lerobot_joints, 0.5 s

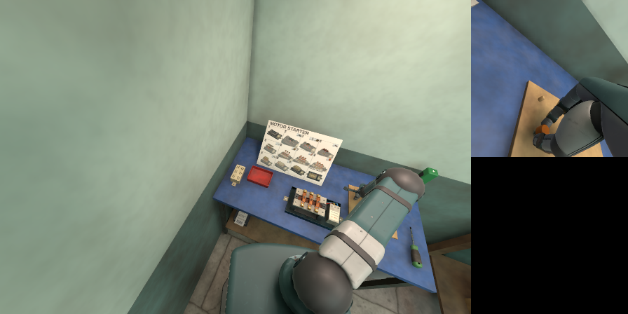R joints 46 77 74 -10 -9, 529 -464 33, -5 -9 -100, 78 -62 2, 3, tips 15 33 124, 16 58 125, 6 44 68. Torso joints 811. Base. Camera 16 180 956, 62 6 -78, 9 -100 0
{"j1.pos": 45.6, "j2.pos": 77.2, "j3.pos": 74.0, "j4.pos": -9.6, "j5.pos": -9.0, "grip.pos": 3, "thumb_x.pos": 15.4, "thumb_y.pos": 32.9, "thumb_z.pos": 124.0, "index_x.pos": 15.8, "index_y.pos": 58.4, "index_z.pos": 125.4, "middle_x.pos": 6.3, "middle_y.pos": 44.0, "middle_z.pos": 67.6, "t1.pos": 810.6, "forward.pos": 0.0, "left.pos": 0.0, "turn_left.pos": 0.0}

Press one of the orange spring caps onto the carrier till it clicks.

{"j1.pos": 44.8, "j2.pos": 63.3, "j3.pos": 85.8, "j4.pos": -7.2, "j5.pos": -9.0, "grip.pos": 0, "thumb_x.pos": 16.1, "thumb_y.pos": 39.3, "thumb_z.pos": 122.3, "index_x.pos": 16.9, "index_y.pos": 51.3, "index_z.pos": 123.3, "middle_x.pos": 6.3, "middle_y.pos": 44.1, "middle_z.pos": 63.6, "t1.pos": 810.6, "forward.pos": 0.0, "left.pos": 0.0, "turn_left.pos": 0.0}
